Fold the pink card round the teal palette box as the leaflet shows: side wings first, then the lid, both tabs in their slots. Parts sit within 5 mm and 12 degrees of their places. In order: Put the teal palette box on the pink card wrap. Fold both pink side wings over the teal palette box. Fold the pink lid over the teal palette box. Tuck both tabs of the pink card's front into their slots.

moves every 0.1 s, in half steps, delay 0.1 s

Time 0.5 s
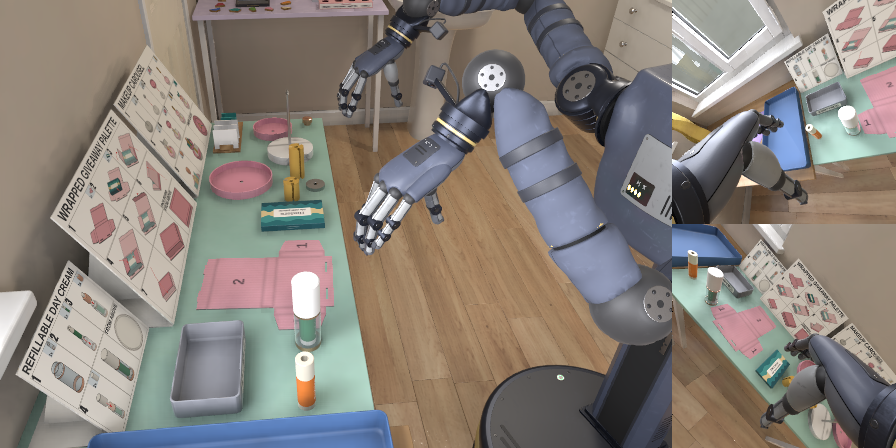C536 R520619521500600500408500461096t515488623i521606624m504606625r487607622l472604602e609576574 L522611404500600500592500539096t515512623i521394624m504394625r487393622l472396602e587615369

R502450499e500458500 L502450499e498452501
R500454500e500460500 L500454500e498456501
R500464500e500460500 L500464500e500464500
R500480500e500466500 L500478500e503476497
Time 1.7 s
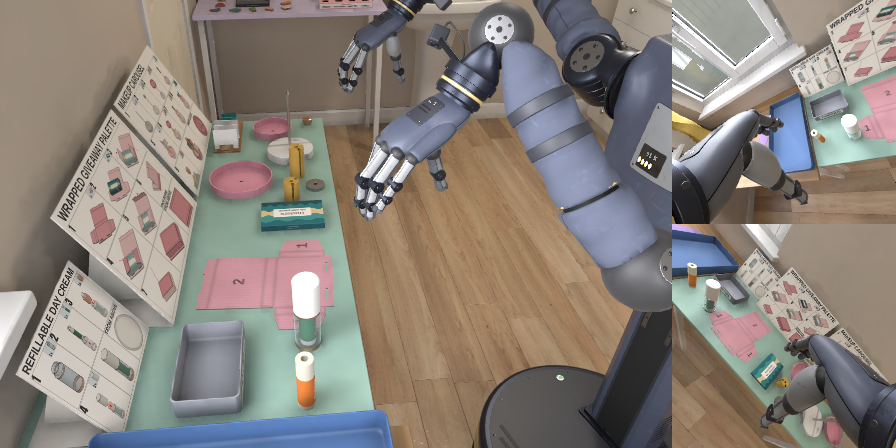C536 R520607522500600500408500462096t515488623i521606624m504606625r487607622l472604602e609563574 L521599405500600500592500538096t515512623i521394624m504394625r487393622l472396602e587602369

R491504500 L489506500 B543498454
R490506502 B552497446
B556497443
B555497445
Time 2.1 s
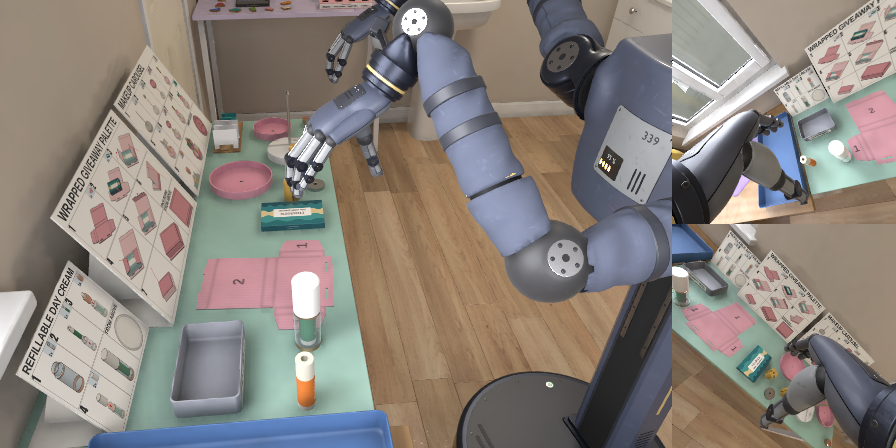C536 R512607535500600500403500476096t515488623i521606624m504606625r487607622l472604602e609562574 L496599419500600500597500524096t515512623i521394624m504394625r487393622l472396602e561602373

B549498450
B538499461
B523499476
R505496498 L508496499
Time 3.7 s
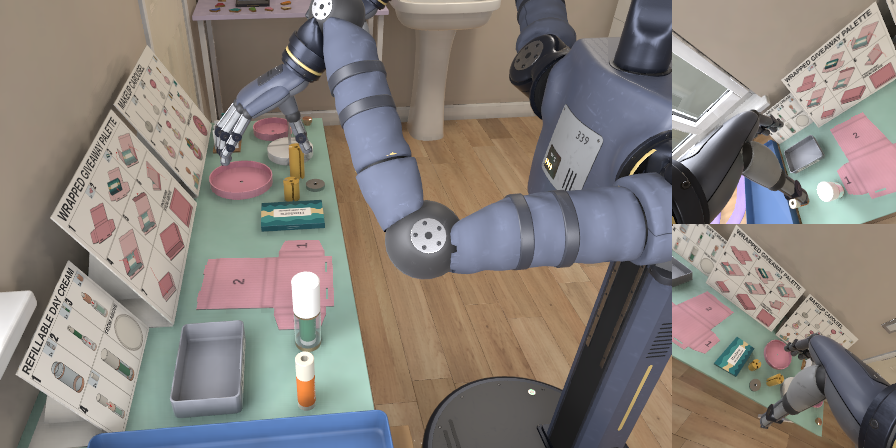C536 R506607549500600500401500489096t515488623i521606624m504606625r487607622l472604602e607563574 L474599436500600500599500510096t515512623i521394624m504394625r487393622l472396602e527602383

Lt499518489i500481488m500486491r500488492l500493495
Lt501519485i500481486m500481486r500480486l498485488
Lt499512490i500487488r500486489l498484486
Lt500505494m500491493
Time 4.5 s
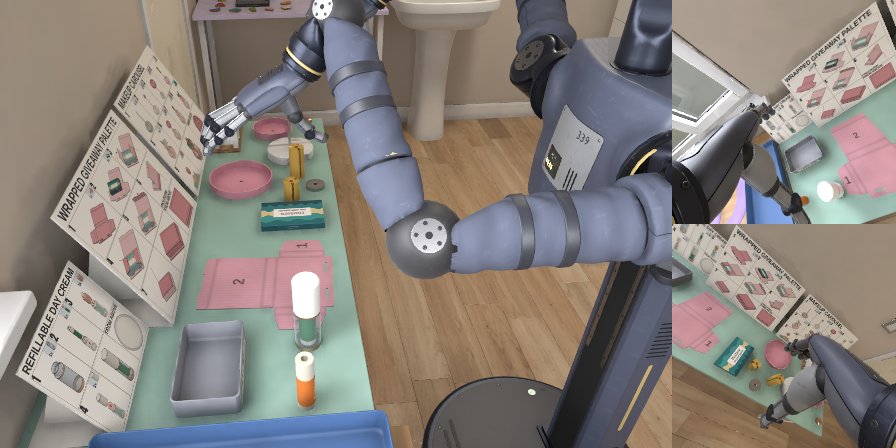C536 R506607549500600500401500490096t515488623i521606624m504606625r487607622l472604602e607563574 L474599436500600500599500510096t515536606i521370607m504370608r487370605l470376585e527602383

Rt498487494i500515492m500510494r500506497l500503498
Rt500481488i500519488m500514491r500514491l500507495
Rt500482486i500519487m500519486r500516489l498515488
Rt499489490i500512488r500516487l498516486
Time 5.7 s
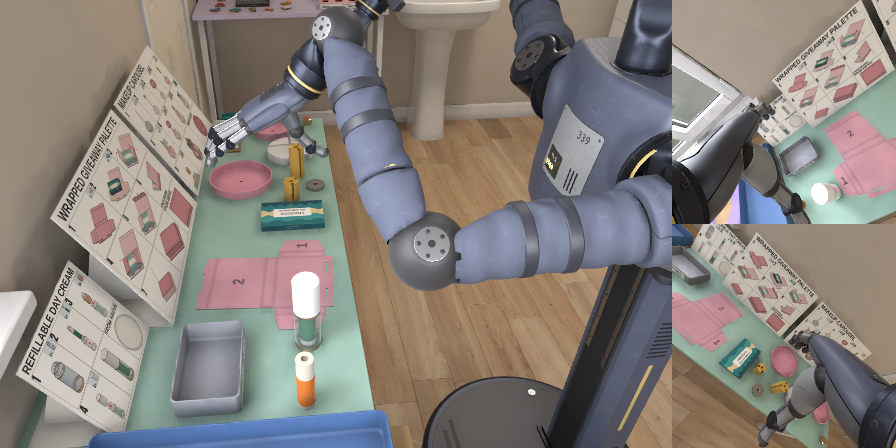C536 R502616546500600500405500470096t515476616i521616618m504617620r487617616l473608600e601570577 L474610440500600499600500502096t515536606i521370607m504370608r487369605l469375584e527605379

R477558482498464501500i500496503m500496503r500496502 L501572526502516499500e504504470
R476558480501464502500t500504502m500498501 L502570525502516499500e504502474
R474558481501462502500i500495502m500497501l499503498 L503570527502516499500e504510485
R475558483498462501500t500495497i500499500m500499500 L501572526500516500500e505524496
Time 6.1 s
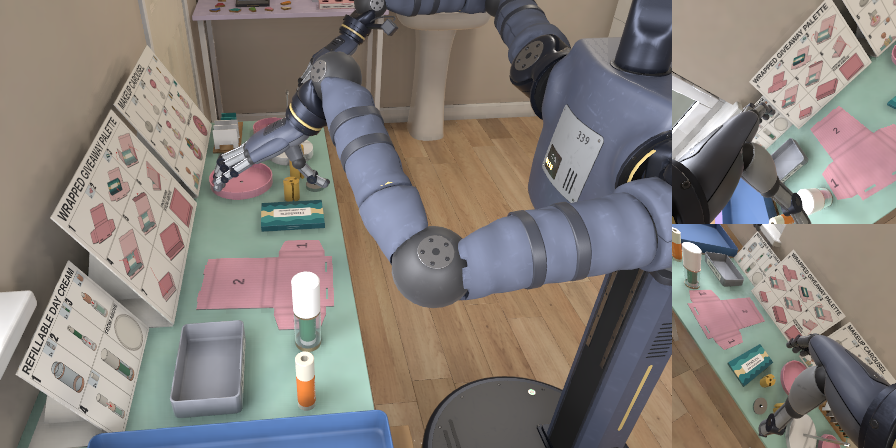C536 R498628542500600500415500447096t515481619i521612621m504613622r487613618l473607600e595579579 L475624445500600499600500491096t515536606i521370607m504370608r487369605l469375584e528605374

R475560483498464501500t500500501 L500572529500516500500
R475560483500464500500t500502501 L500570529503516501500
R475558483500462500500 L501570528503516501500
R475556483500462500500 L501572526500516500500
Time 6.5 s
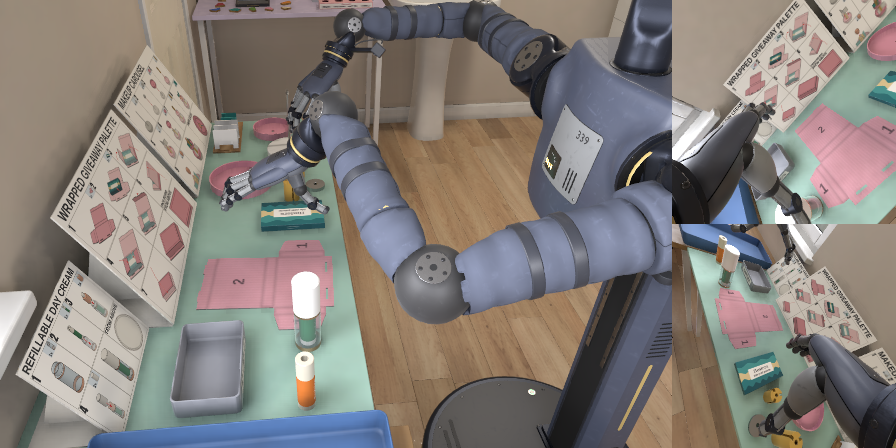C536 R491642538500600498436499423096t515482620i521612621m504612622r487613618l472609599e581597578 L475642452500600500597500477096t515536606i521370607m504370608r487369605l469375584e530614375

R475556483501464502500 L501572526500516500500
R475558483501464502500 L501572526500516500500
R474558481500464500500 L501570528500516500500
R474558481500462500500 L501570528500516500500e508526514
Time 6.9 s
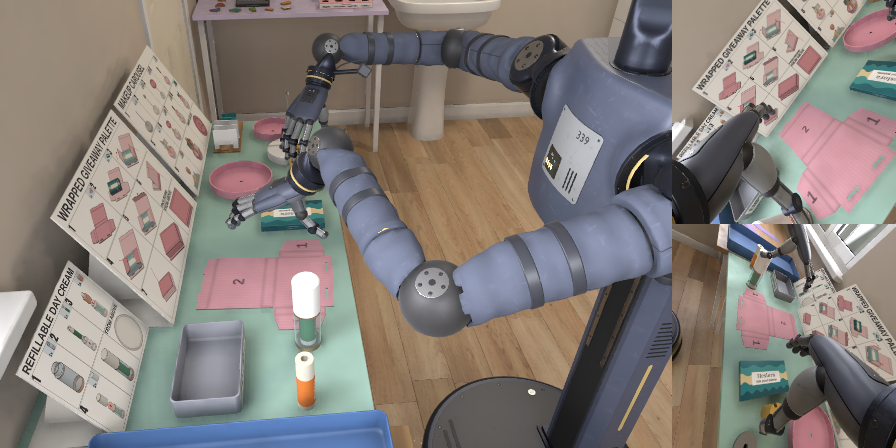C536 R486654535500600498457498410096t515482620i521612621m504612622r487613618l472609599e572608575 L475656458501600499594499467096t515536606i521370607m504370608r487369605l469375584e531620377

R475558483500462500500 L501572526501514502500e508526514
R475558483500464500500 L501572526503514501500e511528515
R475558483501464502500 L501572528502516499500
R475558483499464503500 L501570528500516500500
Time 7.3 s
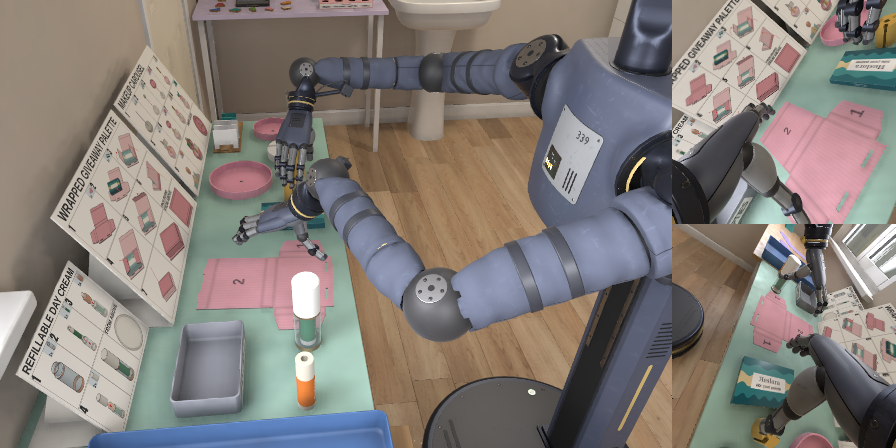C536 R480668531500600498487498401096t515482620i521612621m504612622r487613618l472609599e557621564 L475673465501600500589499455096t515536606i521370607m504370608r487369605l469375584e534628382

R475558483500464500500 L501572526501516502500
R477550484500468500500 L500562524501514502500e505512520
R486528489501482502500 L501534513e499500512
R497508497501494502500
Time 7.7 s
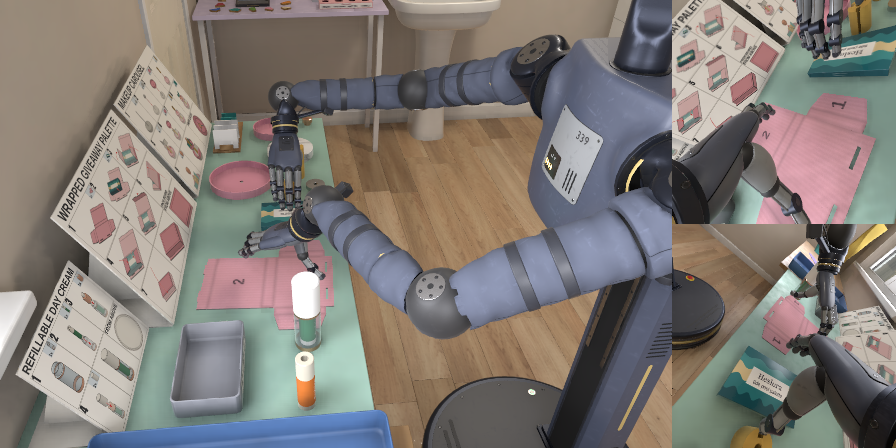C536 R475679527501600497509497400096t515482620i521612621m504612622r487613618l472609599e547626554 L475686469500600499585499447096t515537606i521370607m504370608r487369605l469375584e535631386

hold
hold
hold
L497500499
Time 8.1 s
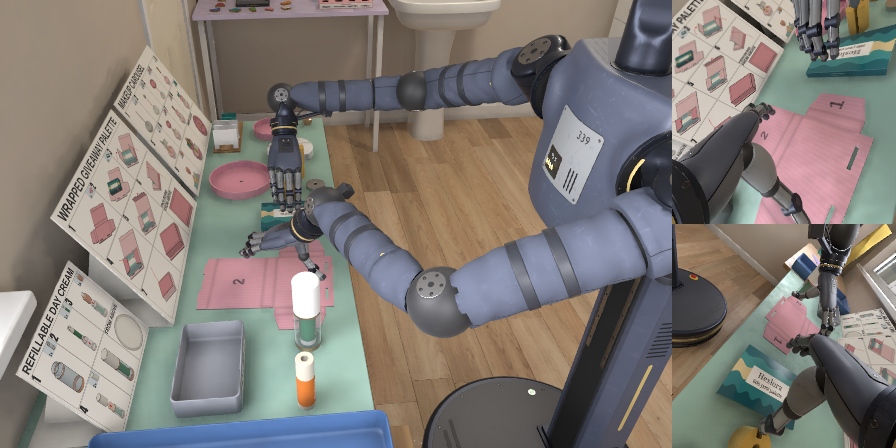C536 R476678528500600497510497400096t515482620i521612621m504612622r487613618l472609599e547626554 L475686469500600500585500447096t515537606i521370607m504370608r487369605l469375584e535631386

hold
hold
L500500500
hold
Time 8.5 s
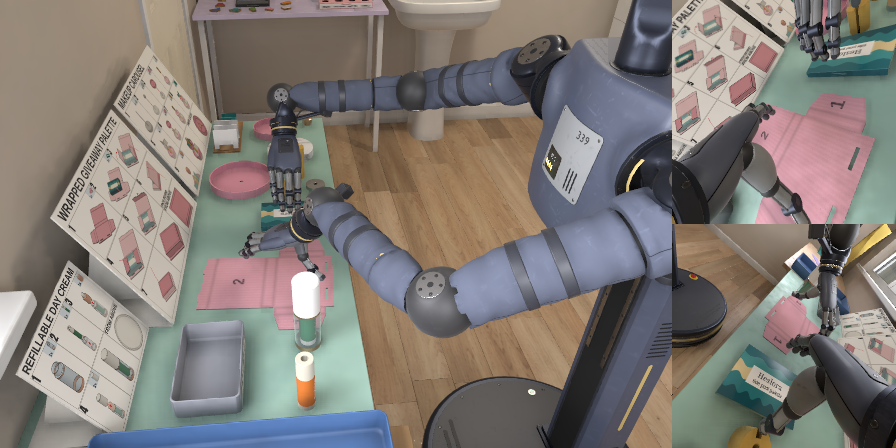C536 R476678528500600497509497400096t515482620i521612621m504612622r487613618l472609599e547626554 L475686469500600500585500447096t515537606i521370607m504370608r487369605l469375584e535631386

hold
R519508498 L499522498e499498503
R534518498 L499544498e499498507
R531540501 L499546498e501504508
R518556501 L498536501
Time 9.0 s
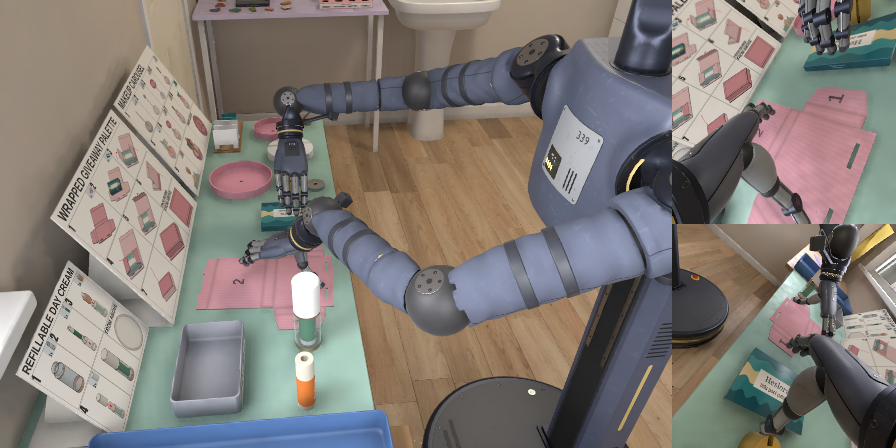C536 R480683527500600497509497400096t515482620i521612621m504612622r487613618l472609599e552627557 L475693469500600500585500447096t515537606i521370607m504370608r487369605l469375584e535631387

R508558499 L499530498
R502546499 L499526498
R500526500
L501516497
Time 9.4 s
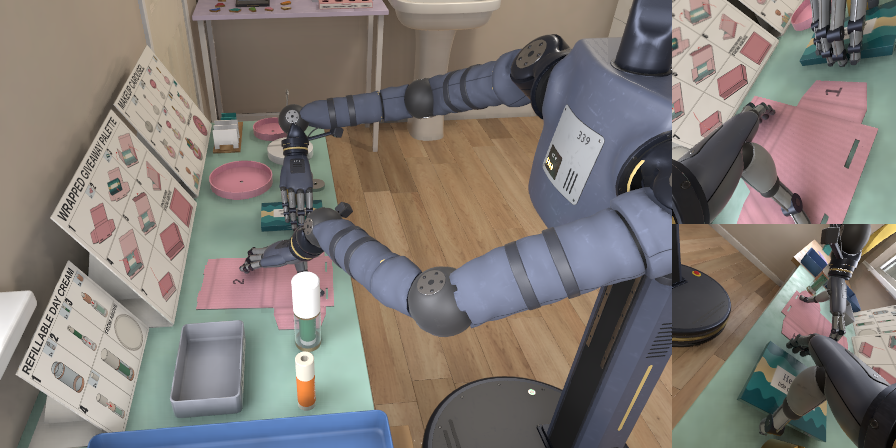C536 R482692527500600497509497400096t515482620i521612621m504612622r487613618l472609599e552631556 L474696469499600501585501447096t515537606i521370607m504369607r487369605l469375584e536632388

L501516497m500502502
hold
Lt501499501
hold
Lm501503503
R496502500 Lt501499501
hold
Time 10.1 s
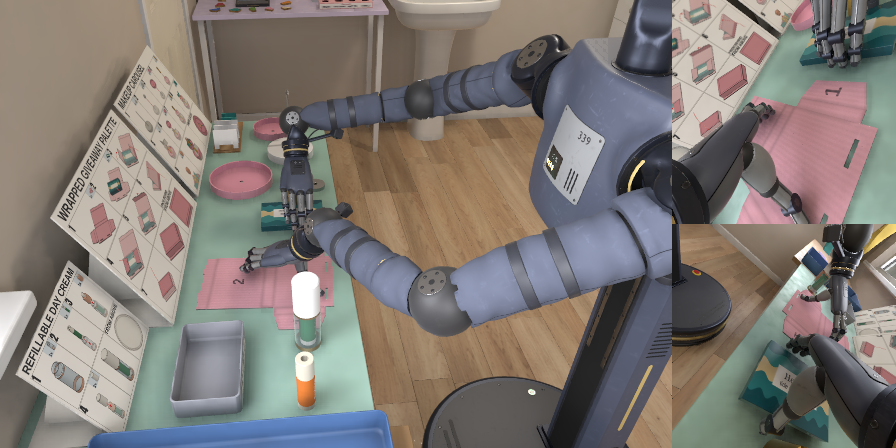C536 R482692527500600497509497400096t515482620i521612621m504612622r487613618l472609599e552631555 L474696469499600500585501447096t515537606i521370607m504368607r487369605l469375584e536632388

hold
Lm501504503
Lt500498501m501504504
Rt500508504i500492504m500492503r500492504l500490506
Rt500511505i500489505m500488503r500489504l500488507
Rt500511504i500489504m500489503r500489503 Lt501498502m501504504
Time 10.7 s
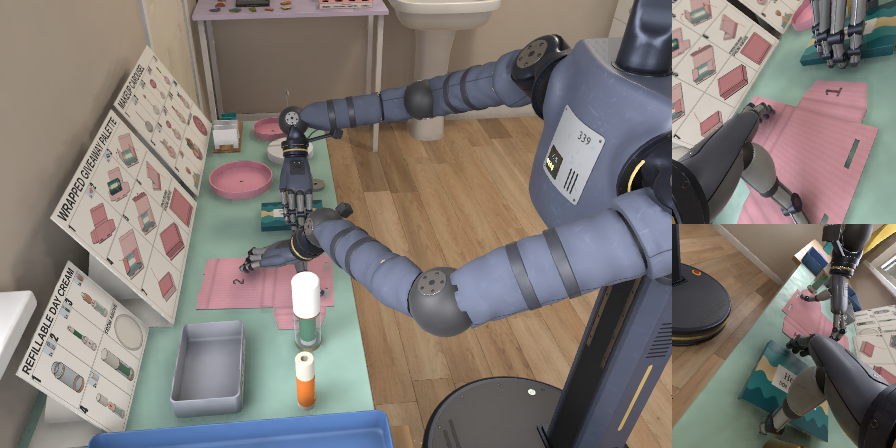C536 R482692527500600497509497400096t515483621i521610622m504610623r487611619l472606601e552631555 L474696469498600501585502447096t515537605i521370607m504369608r487369605l469375584e536633388

Rt500499500i500491502m500493501 Lm501505503
Rt500506502i500501500m500498500r500497500l499503498
Rt501523504i500496501m500496500r500499500 Lt501498503
Rt501539505i499489503m500493501r500497500
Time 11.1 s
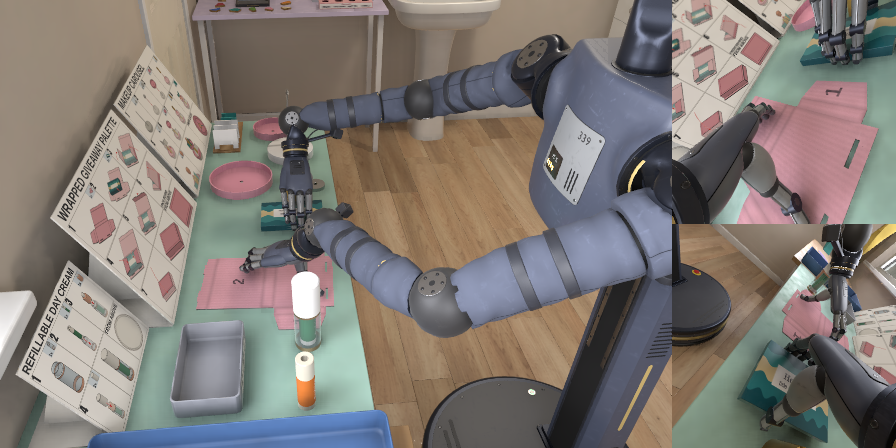C536 R481692527500600497509497400096t515486622i521602625m504601625r487601622l473595607e552631555 L474696469498600501585502447096t515537605i521370607m504369608r487369605l469375584e536633388

Rt501539503i499483503m500490500r500494501 Lm500505504
R497490499t500539502i500479504m500485500r501492501l499503499 L505516506500498496500
R498470501t500538502i500478504l500502499 L507516521502494495500m500506504
R498452501 L512516532504492494500t502497502
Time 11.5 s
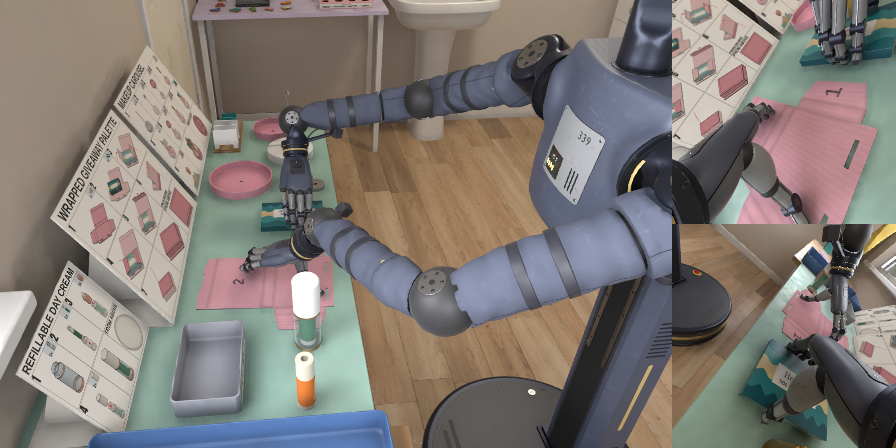C536 R482692527500600498510498400096t516492624i521604625m504603625r487602621l472596606e552631555 L474696470499600501585502447096t514537606i521370607m503369608r487369605l469375584e536633388

R498446501t499538502e501474517 L514516536504490494500m502506504
R499448498500504500500 L514514537506490493500t504497502
R499454494499514498500 L514514536506490493500m504507504
R500466489499524498500 L516514537504490494500t504497503
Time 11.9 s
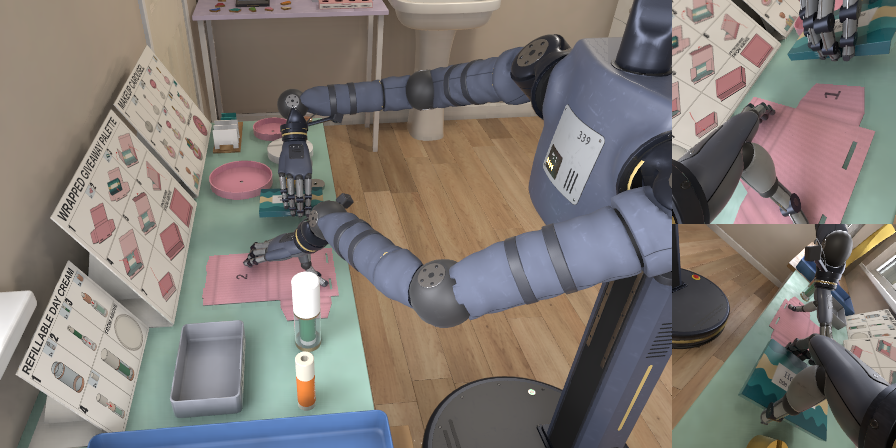C536 R481680527500600498508498400096t516492624i521604625m504602625r487602621l473598606e553626559 L476696477500600505588502453096t513536606i521370607m502369608r487369605l469375584e537634394

R501480488500528500500 L516514537504490494500m504507504
R501490488500530500500t498538502m501485500r501492501 L516514537506490493500t504498503m504507504
R500496485498532501500 L514514537506490493500
R500498485498532501500 L514512537506488493500m503508504
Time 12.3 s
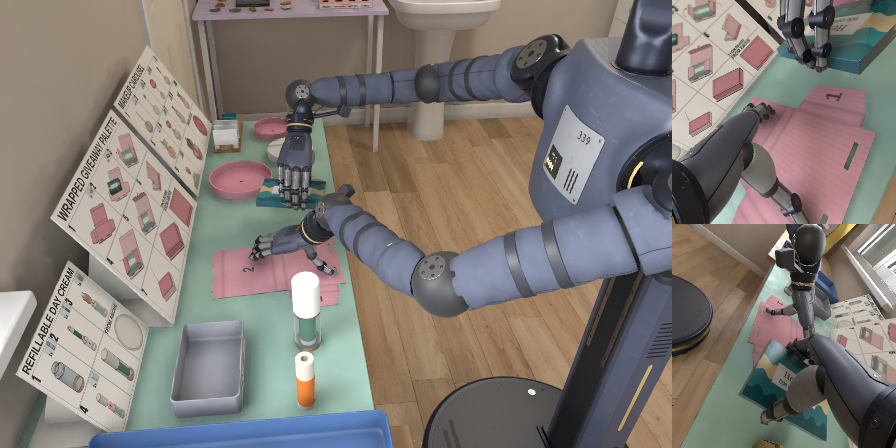C536 R482675524500600498488498401096t516492624i521604625m504602625r487602621l473598606e558624563 L478696484502600509592502460096t515537606i521370607m504369608r487369605l469375584e539635400

R501500487500532500500 L516512537504488494500t503497502m503508504
R501500487500532500500 L512498521501494493500
R502500486498532501500t497537502 L503472497502504495500e484480483
R502500484500532500500 L501452469501510497500t500499501e468466444
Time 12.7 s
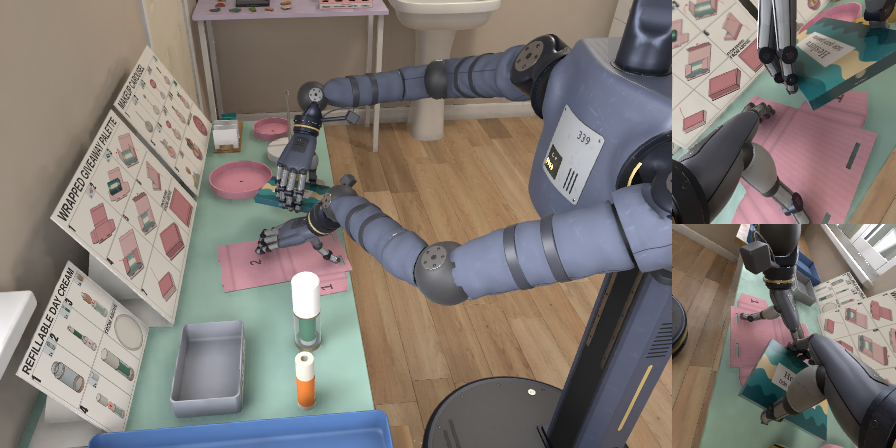C536 R482675521500600498464498407096t516492624i521604625m504602625r488602621l473598606e563623567 L481695491503599513594501467096t517535607i521370607m506370608r487369605l469375584e541635406

R503500481500532500500 L513448446499516503500t498502499m498497499e469470415
R505500476500530500500 L535464432498520505500t497502498m497494497e485492397
R503500477501530502500 L554486421499524507500e504516386
R504502474501532502500 L567498415500526509500t499501499m499497498e517520381
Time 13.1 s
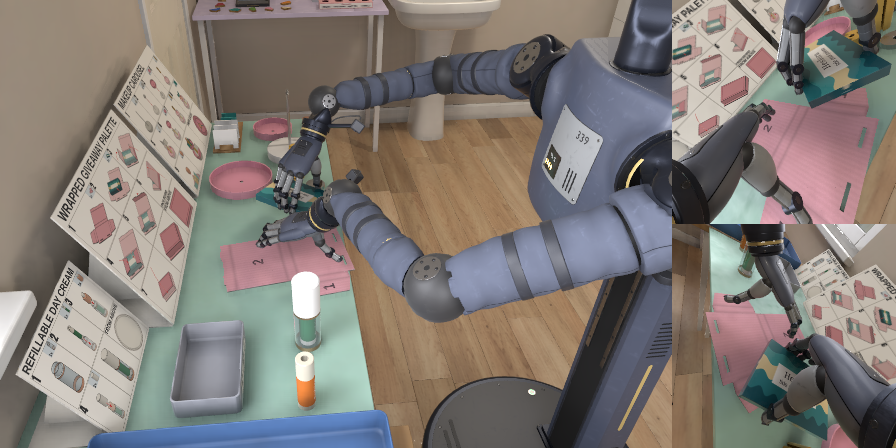C536 R483675517499600498443498418096t514491624i521603625m504602625r488602621l473598606e567621569 L484686481502599512590503457096t516535607i521370607m505373610r487369605l469375584e535630390

R506504469500532500500 L570502412498526510500e524512382
R507506457500532500500 L570504412498526510500e528502387
R508510444500532500500 L570504412498526510500e534496390
R509514437500530500500t499537503i500480504r500491502 L570504412499526512500e540490393
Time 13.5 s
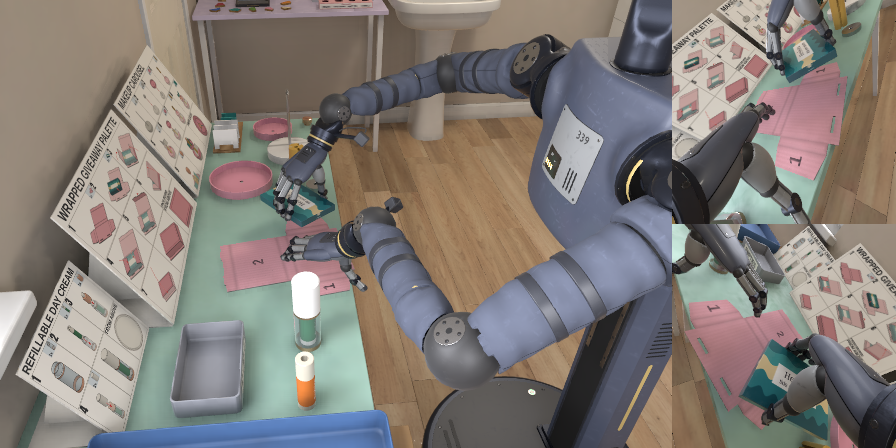C536 R483676510498600498425498434096t514491624i521603625m504602625r488602621l473598606e568621570 L498686462497599511580510440096t515536606i521370607m504370608r487369605l469375584e540633364

R508514435500530500500 L570504412499528512500e546484396
R509514437500532500500 L555502432497522508500
R509512437500532500500i499481504m500486500r500493501 L527500468
R507514438500532500500 L508502494
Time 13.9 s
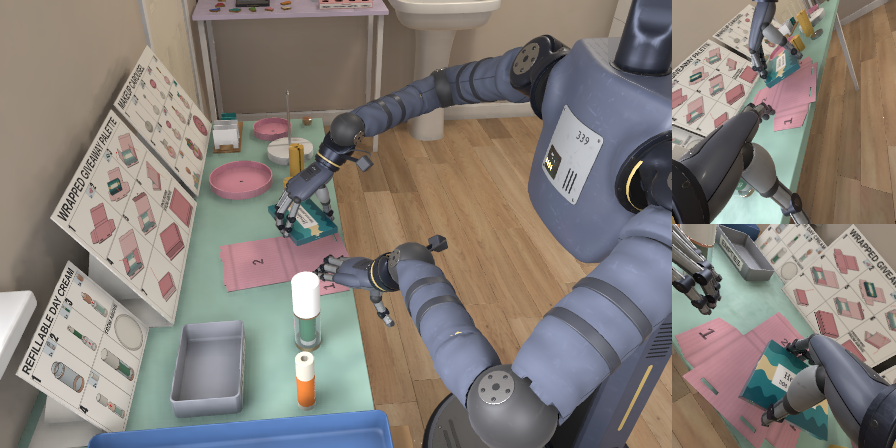C536 R485679496498600499412498453096t514490624i521603625m504601625r487601622l473598606e565629565 L511687445490599511567515427096t515536606i521370607m504370608r487369605l469375584e549631343

R507514438501532502500
R507520447501528502500
R506528460500520500500
R505526476500512500500
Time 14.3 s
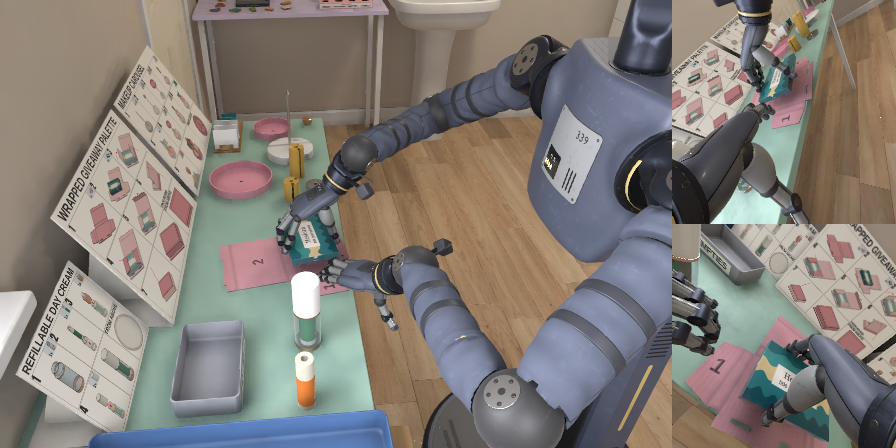C536 R487683483498600499403497475096t514490624i521603625m504601625r487601622l473598606e561641554 L512687444490599511566514426096t515536606i521370607m504370608r487369605l469375584e549631342

R501514493
R500504500
hold
hold
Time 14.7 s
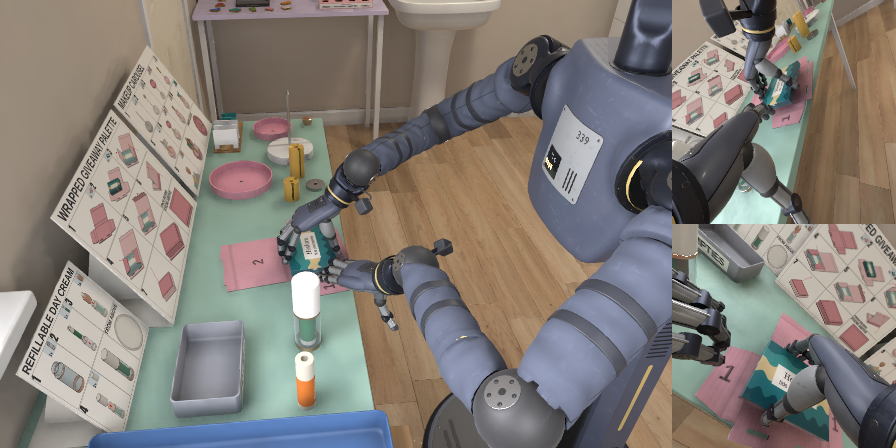C536 R487687481498600499402497480096t514490624i521603625m504601625r487601622l473598606e561645551 L512687444490599511566514426096t515536606i521370607m504370608r487369605l469375584e549631342

Rt501539503m501487500
hold
R502498499
R502498499502500499500
R502498499
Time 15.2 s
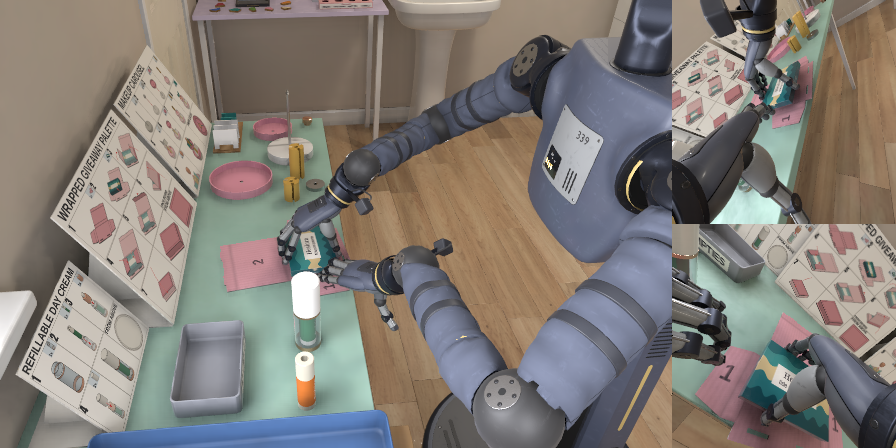C536 R487687480498600499402497480096t515490624i521603625m504601625r487601622l473598606e561645551 L512687444490599511566514426096t515536606i521370607m504370608r487369605l469375584e549631342

hold
hold
L504514514497494497500
L507528530492488493500
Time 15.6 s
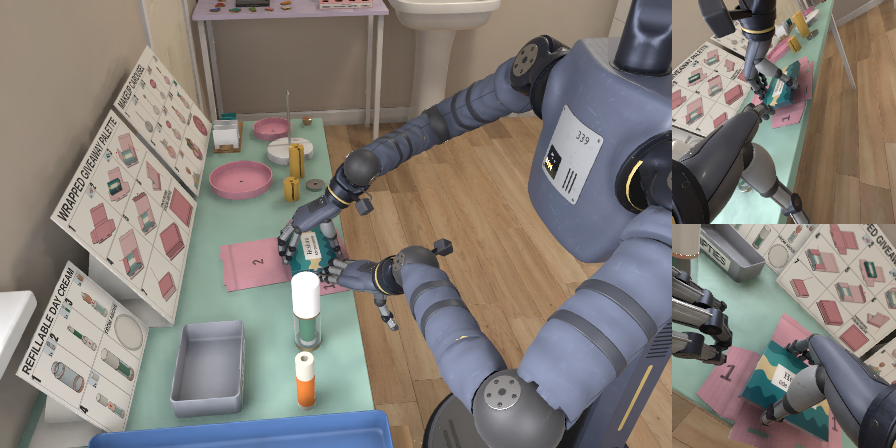C536 R487687480498600499402498480096t515490624i521603625m504601625r487601622l473598606e561645551 L512687444490599511566514426096t515536606i521370607m504370608r487369605l469375584e549631342

L510534537491486491500
L508534533492488493500
Rt499538503i500481504r501493501 L505534520496492495500
L502532504
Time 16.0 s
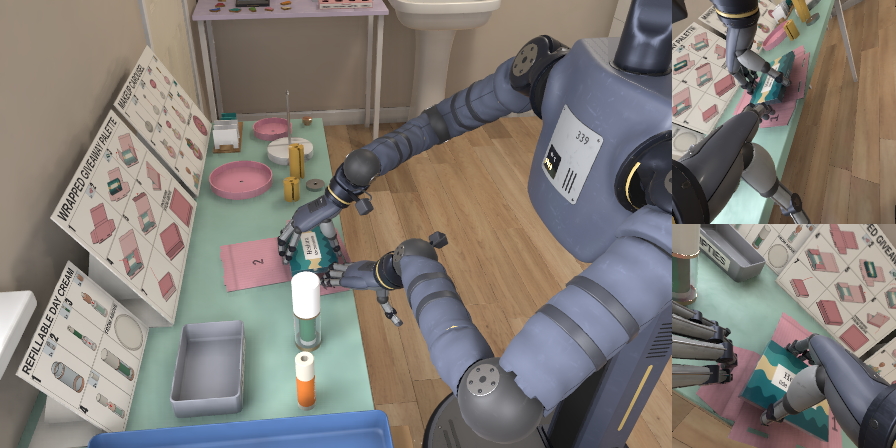C536 R487687480498600499402498480096t515490624i521603625m504601625r487601622l473598606e561645551 L514694451496600504573506432096t515536606i521370607m504370608r487369605l469375584e547637352

L497520488500502500500
L491510475
L487506471497502499500
L486506469m499504503
